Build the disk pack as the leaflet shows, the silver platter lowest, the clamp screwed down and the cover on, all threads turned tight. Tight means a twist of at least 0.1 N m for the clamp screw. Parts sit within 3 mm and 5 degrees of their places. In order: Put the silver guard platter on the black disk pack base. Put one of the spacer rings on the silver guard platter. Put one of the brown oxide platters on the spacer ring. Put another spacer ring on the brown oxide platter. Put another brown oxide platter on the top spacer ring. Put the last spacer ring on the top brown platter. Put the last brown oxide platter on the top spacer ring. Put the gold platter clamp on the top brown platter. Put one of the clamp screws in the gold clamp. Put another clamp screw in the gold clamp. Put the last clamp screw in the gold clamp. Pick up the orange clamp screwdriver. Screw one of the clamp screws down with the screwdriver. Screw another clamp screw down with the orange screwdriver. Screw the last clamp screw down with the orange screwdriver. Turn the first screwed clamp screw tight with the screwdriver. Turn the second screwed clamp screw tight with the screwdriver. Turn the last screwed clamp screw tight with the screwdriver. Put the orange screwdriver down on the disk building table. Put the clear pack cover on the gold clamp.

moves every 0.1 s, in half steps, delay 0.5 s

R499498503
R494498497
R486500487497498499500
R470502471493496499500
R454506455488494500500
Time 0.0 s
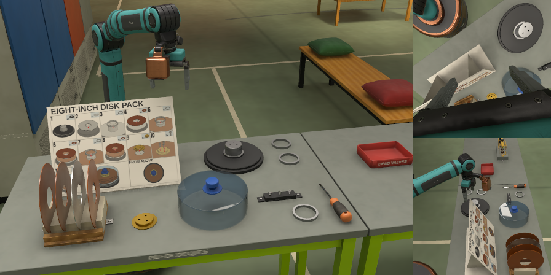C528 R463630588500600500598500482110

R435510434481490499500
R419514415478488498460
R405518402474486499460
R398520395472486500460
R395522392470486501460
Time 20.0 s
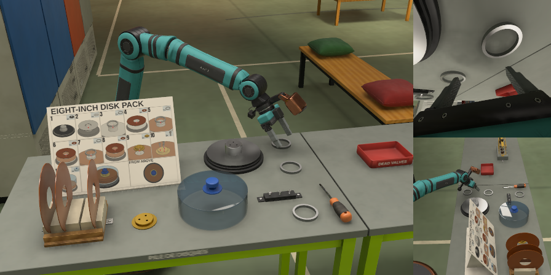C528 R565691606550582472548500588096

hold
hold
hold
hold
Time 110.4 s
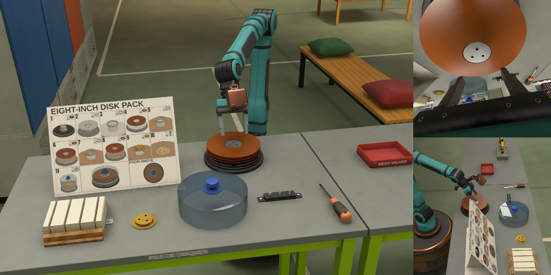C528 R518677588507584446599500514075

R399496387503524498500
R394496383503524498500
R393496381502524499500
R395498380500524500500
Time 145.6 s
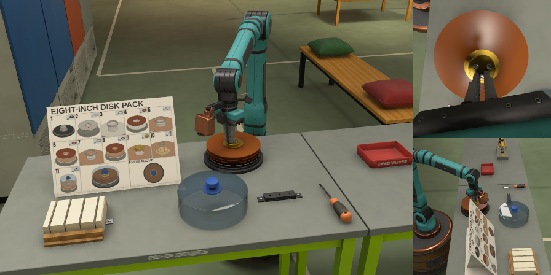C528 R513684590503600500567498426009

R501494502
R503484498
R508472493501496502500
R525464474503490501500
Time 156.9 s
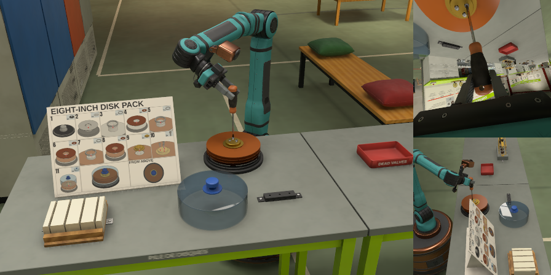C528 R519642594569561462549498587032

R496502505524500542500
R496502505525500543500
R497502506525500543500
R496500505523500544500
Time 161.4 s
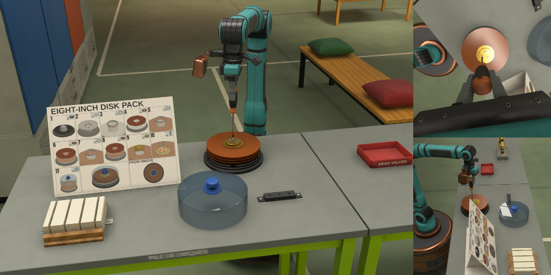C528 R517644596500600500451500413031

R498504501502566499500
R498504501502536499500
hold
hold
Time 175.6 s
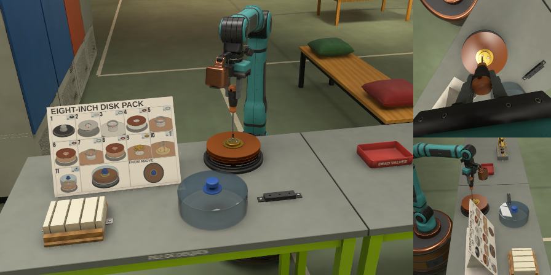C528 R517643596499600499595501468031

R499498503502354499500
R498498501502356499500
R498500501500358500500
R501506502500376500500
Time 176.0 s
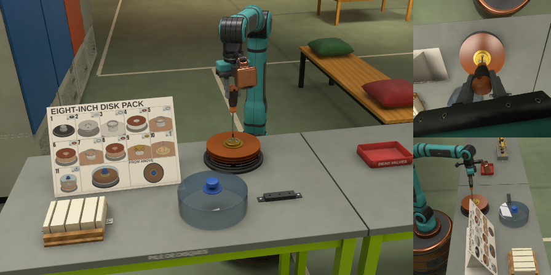C528 R517643596499600499588501548031

R501512502500404500500
R501512502502464499500
R501506502502524499500
R501504502502582499500
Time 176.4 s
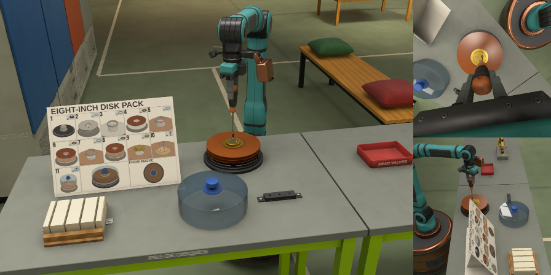C528 R516643596500600500525500597031

R502504503500618500500
R500504504500636500500
R500504504500644500500
R501504502500646500500
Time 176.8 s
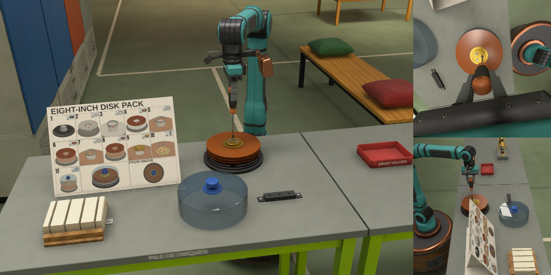C528 R516644596501600500497500600031

R501504502500646500500
R502504503500646500500
R502504503500646500500
R502504503498646501500
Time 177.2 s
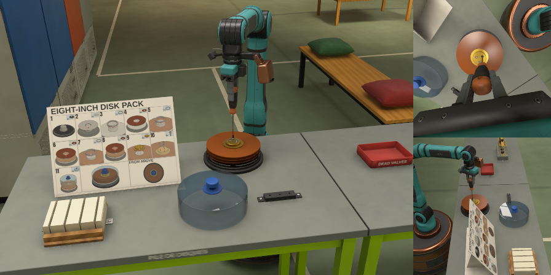C528 R516644596500600499557500582031

R501504502500646500500
R501504502500646500500
R501504502500646500500
R501504502500646500500
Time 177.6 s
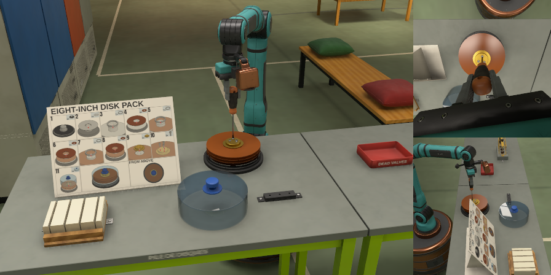C528 R516644596500600499599500515031

R503504501501644502500
R501504502501646502500
R500504500501646502500
R501504502500646500500
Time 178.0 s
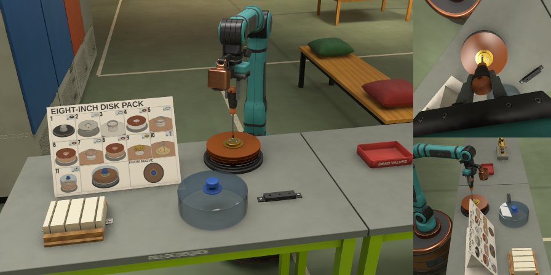C528 R516644596500600500579500439031

R501504502501646502500
R500504500501646502500
R500504500501646502500
R498504501500646500500
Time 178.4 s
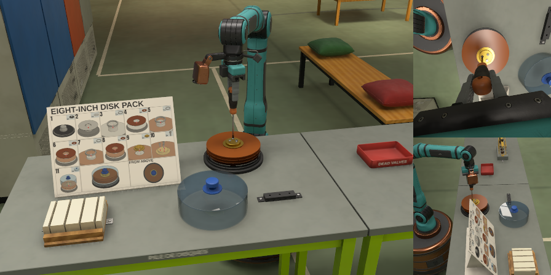C528 R517644596499600500510500401031

R499504503500642500500
R499504503500628500500
R499504503501606502500
R499504503501570502500
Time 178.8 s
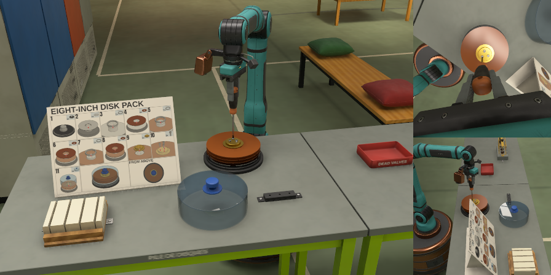C528 R517644596500600501435500424031

hold
hold
hold
hold
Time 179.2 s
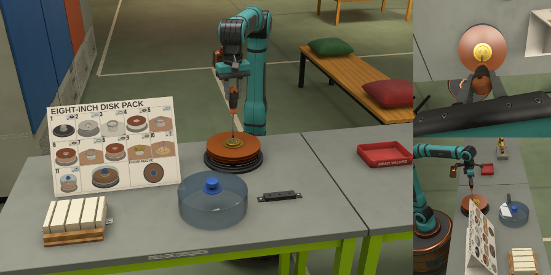C528 R517644596500600500400500493031

R499496503503482501500
R499490503501456502500
R501488502501416502500
R500486504501386502500
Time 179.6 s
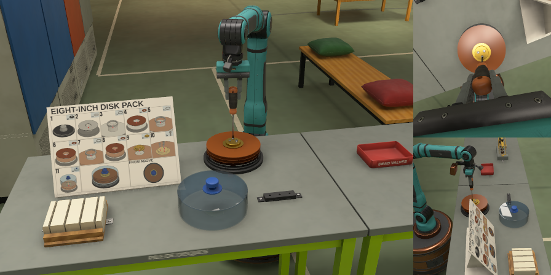C528 R517644596500600500400500502031

R501490502501366502500
R501494502500358500500
R501498502500356500500
R502498503500354500500
R502498503500354500500
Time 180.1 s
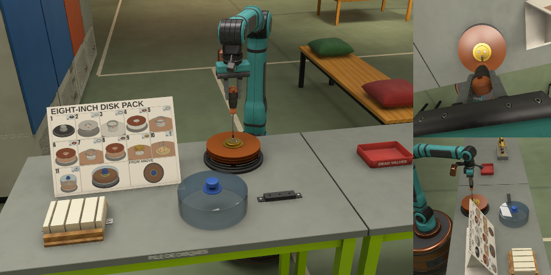C528 R517643596500600501403500474031

R501496502500354500500
R499496503500354500500
R499496503497354499500
R499498503499354498500
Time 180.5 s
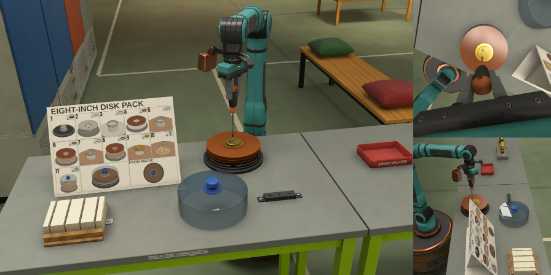C528 R517643596499600501451501413031

R499498503499354498500
R501498502500354500500
R501498502500354500500
R502496503500354500500
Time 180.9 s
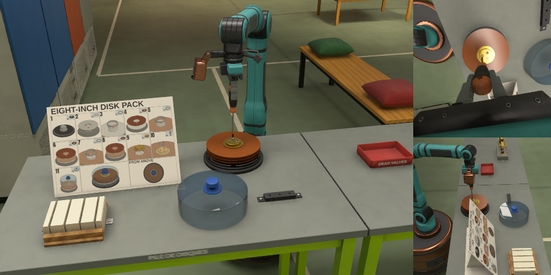C528 R517643596499600501540501408031

R499498503499354498500
R499498503499354498500
R499498503499354498500
R501496502500354500500
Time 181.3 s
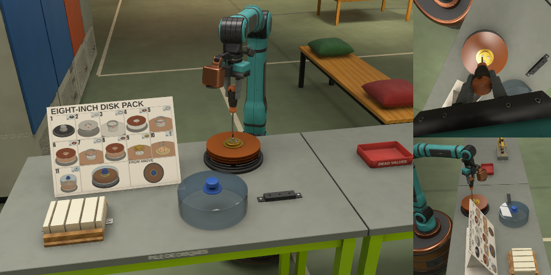C528 R517643596499600500595501468031

R501496502502354499500
R500498500503356501500
R500500500502358499500
R501506502500376500500
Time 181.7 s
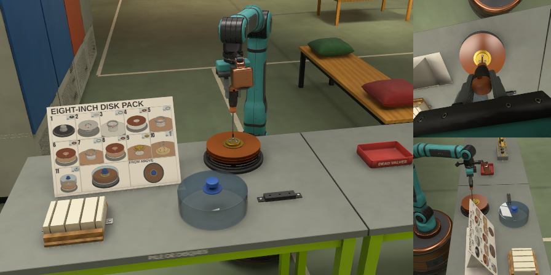C528 R516643596500600499592501538031

R499512503500402500500
R499512503500462500500
R499506503500522500500
R501504502502580499500
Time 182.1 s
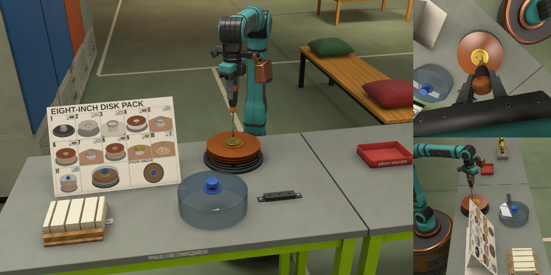C528 R516643596500600500535500594031

R501504502500616500500
R502504503500638500500
R502504503500646500500
R502504503500648500500
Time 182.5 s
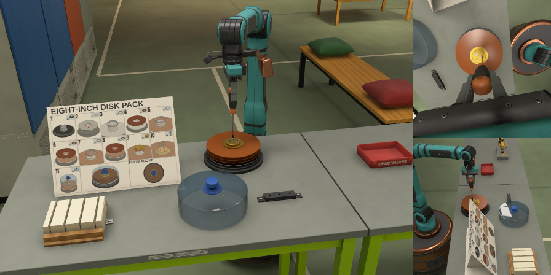C528 R516644596501600499488501599031

R501504502500648500500
R501504502500648500500
R501504502500648500500
R501504502500648500500
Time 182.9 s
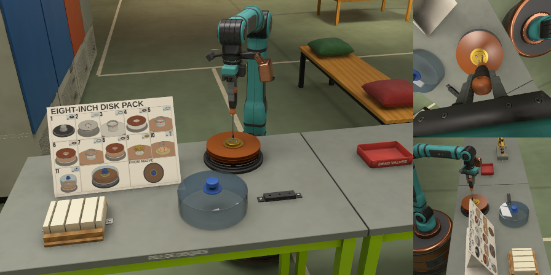C528 R516644596500600499547500588031

R501504502500648500500
R501504502500648500500
R501504502500650500500
R503504501499650503500
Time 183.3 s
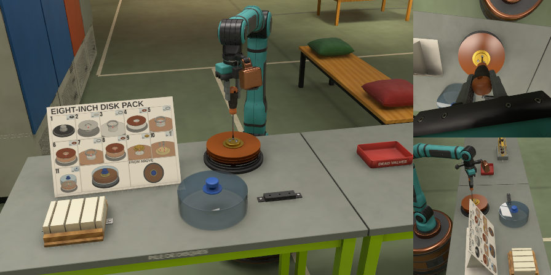C528 R516644596500600499597500525031

R503504501499650503500
R503504501501648502500
R501504502500648500500
R501504502500648500500
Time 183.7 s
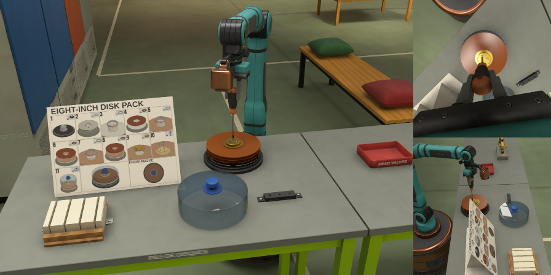C528 R516644596500600500584500446031

R501504502500648500500
R500504500501648502500
R500504500500646500500
R498504501500630500500
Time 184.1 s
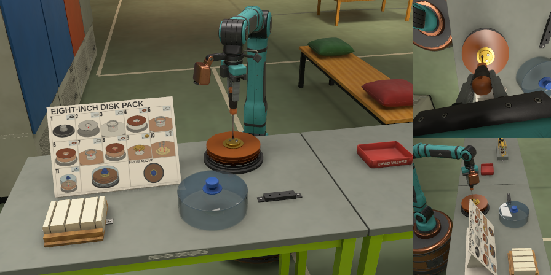C528 R517644596499600500517500402031

R499504503500606500500
R499504503501568502500
R501504502501536502500
hold
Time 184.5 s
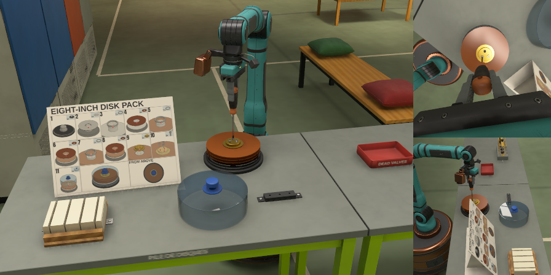C528 R517644596500600501440500420031

hold
hold
R499496503500482500500
R499490503500456500500
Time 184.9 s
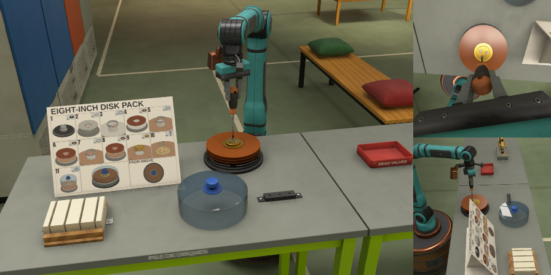C528 R517644596500600501407500463031

R502484499500416500500
R504480495501386502500
R508484491501364502500
R510490485500356500500
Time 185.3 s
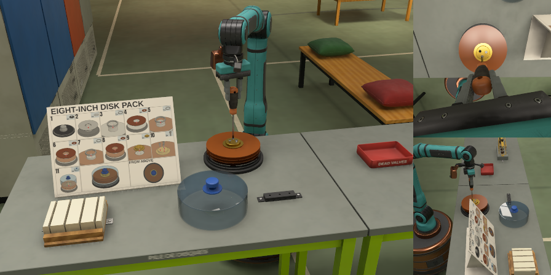C528 R517644596500600501407500464031

R512496481500354500500
R512498481499352498500
R512498484498352501500
R509498488497352499500
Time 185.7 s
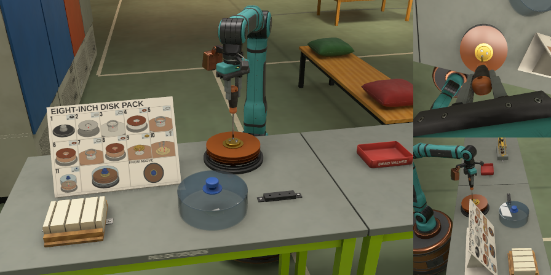C528 R517643595500600501432500427031

R506496494497352499500
R502496499499352498500
R500496500500352500500
R499498503500354500500
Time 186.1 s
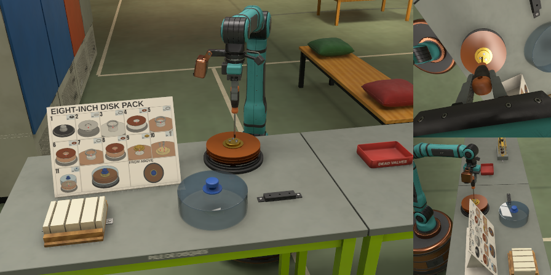C528 R519642592499600501508501400031

R501498502500354500500
R499498503500354500500
R499496503500352500500
R499498503500352500500
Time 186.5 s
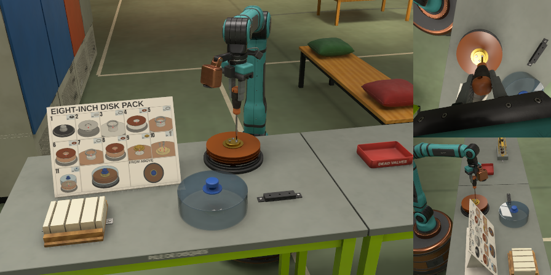C528 R519642591499600500579500439031

R501498502502352499500
R501498502502352499500
R500498500502352499500
R499498503502356499500
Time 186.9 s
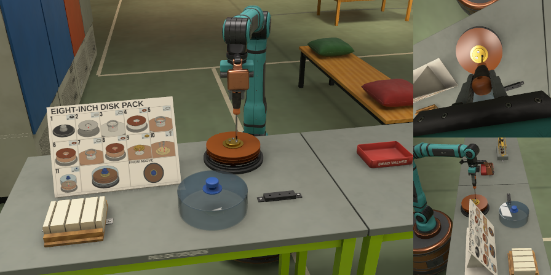C528 R519642591499600499599501517031

R499504503500374500500
R501512502500402500500
R501512502500460500500
R501508502502520499500
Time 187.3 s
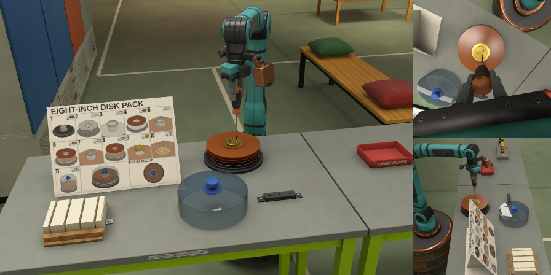C528 R519642590500600499544500590031

R501504502502580499500
R501504502502616499500
R501504502500638500500
R500504504500644500500
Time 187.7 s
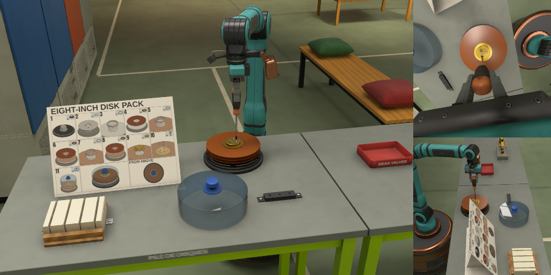C528 R519643590501600499488501599031

R500504504500646500500
R500504504500646500500
R502504503500648500500
R502504503500648500500
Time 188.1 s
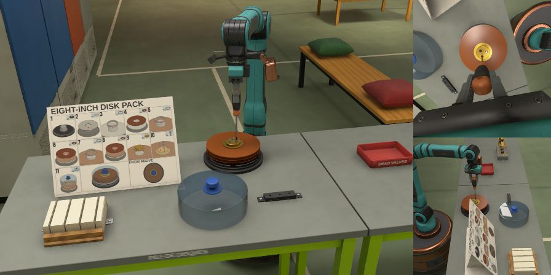C528 R519644590500600500528500596031

R501504502500648500500
R501504502500648500500
R501504502500648500500
R503504501500648500500
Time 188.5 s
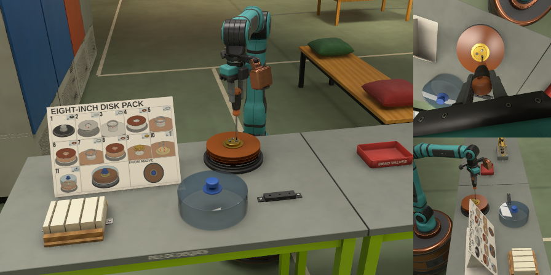C528 R519644591500600499589500546031

R503504501500646500500
R503504501500646500500
R501504502500646500500
R501504502500648500500
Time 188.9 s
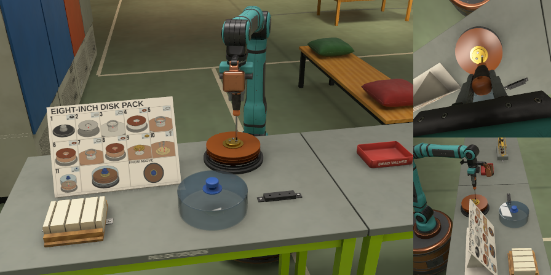C528 R519644591500600499594500466031

R501504502500648500500
R500504500501648502500
R500504500501646502500
R500504500501646502500
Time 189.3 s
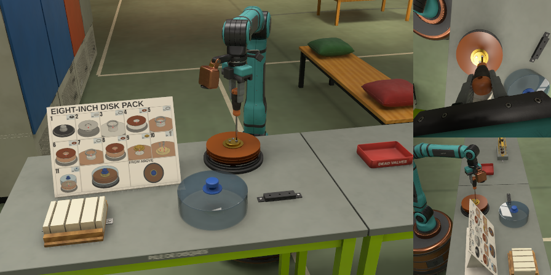C528 R519644591499600500540500408031

R499504503500648500500
R499504503500644500500
R499504503500628500500
R500504500501604502500
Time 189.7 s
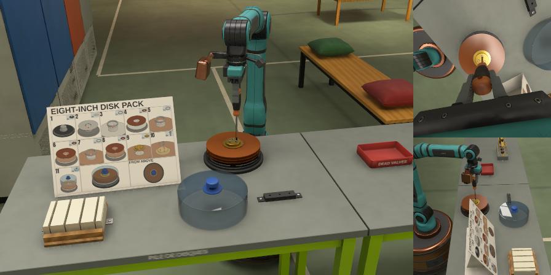C528 R520644591499600500460500408031

R500504500503566501500
hold
R499504503500514500500
hold
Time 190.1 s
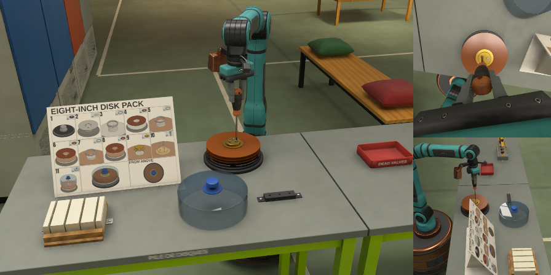C528 R520644591500600500403500474031

hold
hold
R499496503501480502500
R499490503501454502500
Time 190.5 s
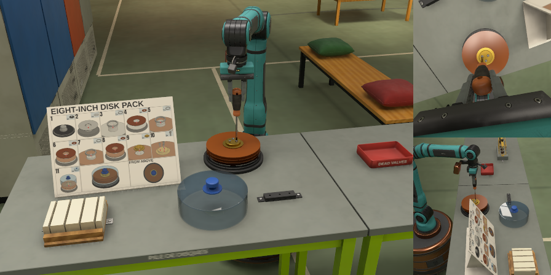C528 R519644590500600501400500502031

R499488503501416502500
R500486504500386500500
R502490503500366500500
R502494503500356500500
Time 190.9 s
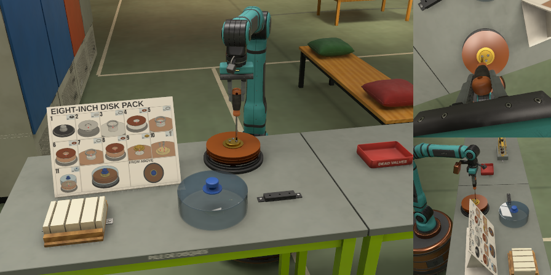C528 R519644590500600501400500503031

R501496502498354501500
R501498502498354501500
R501498502498354501500
R501498502500354500500
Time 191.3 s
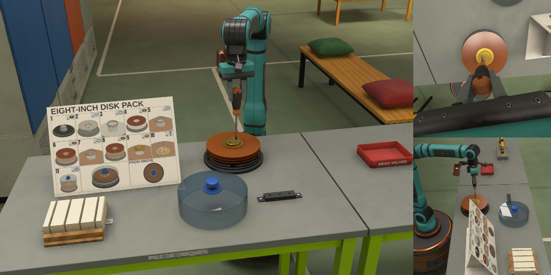C528 R519643590500600501410500457031

R501496502500354500500
R499496503500354500500
R500496504500354500500
R500498504500354500500
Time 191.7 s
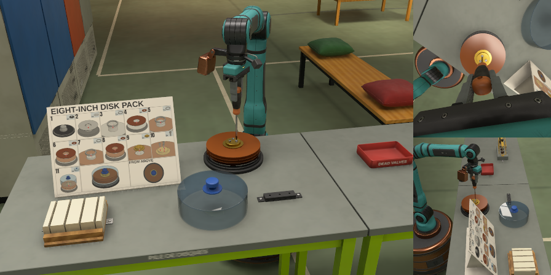C528 R519642590499600501470500405031

R499498503500354500500
R501498502499354498500
R501498502499354498500
R501498502499356498500
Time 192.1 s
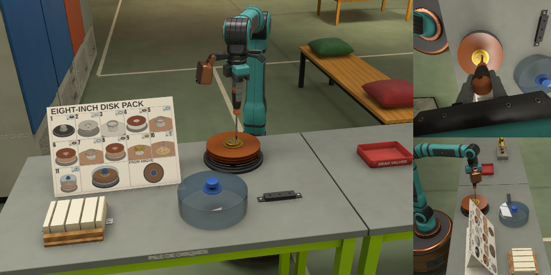C528 R519642590499600500550501413031

R499498503500356500500
R499496503500354500500
R499496503500354500500
R501496502502354499500
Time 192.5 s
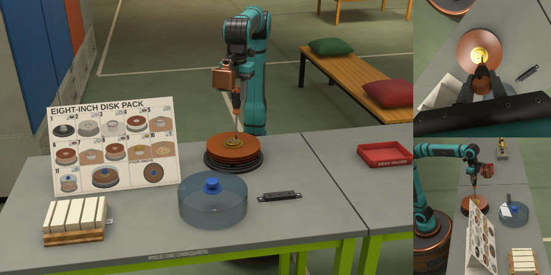C528 R519642591499600500597501478031

R500498500502354499500
R500500500502358499500
R498506501502374499500
R499512503500404500500
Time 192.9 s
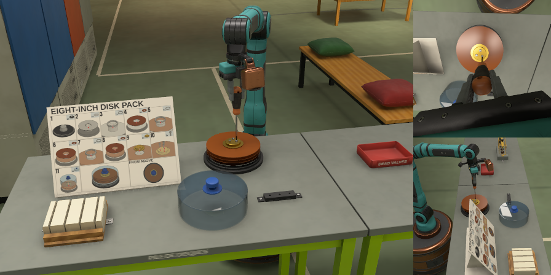C528 R519642591500600499583501556031

R499512503500464500500
R501506502500526500500
R501504502500582500500
R501504502500618500500
